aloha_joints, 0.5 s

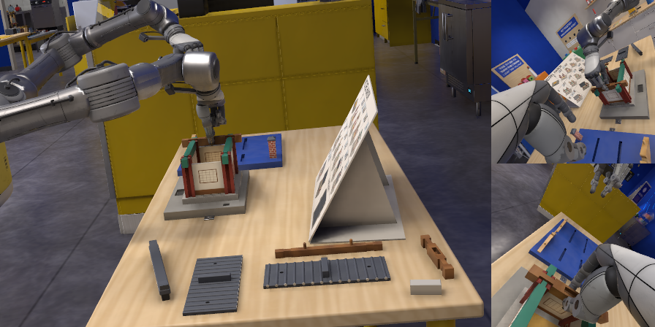R joints 98 29 -77 86 107 -49 -10, 641 157 117, 1 4 -100, 10 99 4, 3, tips 16 36 134, 17 61 135, 7 49 68, -11 47 60. L joints 63 97 -43 97 135 -62 -37, 598 423 239, 16 -23 -96, -56 78 -28, 22, tips 14 -24 134, 17 -78 135, 7 -47 80, -11 -43 71. Torso joints 526. Base. Camera 724 -1599 536, 0 96 -27, 99 -3 -11
[1.107, 1.690, -0.743, 1.701, 2.364, -1.075, -0.650, 0.21, 0.014, -0.024, 0.134, 0.017, -0.078, 0.135, 0.007, -0.047, 0.080, -0.011, -0.043, 0.071, 1.705, 0.507, -1.344, 1.502, 1.860, -0.856, -0.179, 0.03, 0.016, 0.036, 0.134, 0.017, 0.061, 0.135, 0.007, 0.049, 0.068, -0.011, 0.047, 0.060, 0.526, 0.000, 0.000, 0.000]

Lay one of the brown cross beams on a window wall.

[1.111, 1.690, -0.740, 1.693, 2.365, -1.085, -0.649, 0.21, 0.014, -0.024, 0.134, 0.016, -0.077, 0.135, 0.006, -0.047, 0.080, -0.011, -0.043, 0.070, 1.697, 0.505, -1.348, 1.505, 1.851, -0.848, -0.177, 0.00, 0.017, 0.051, 0.129, 0.020, 0.046, 0.129, 0.007, 0.049, 0.068, -0.011, 0.047, 0.060, 0.526, 0.000, 0.000, 0.000]
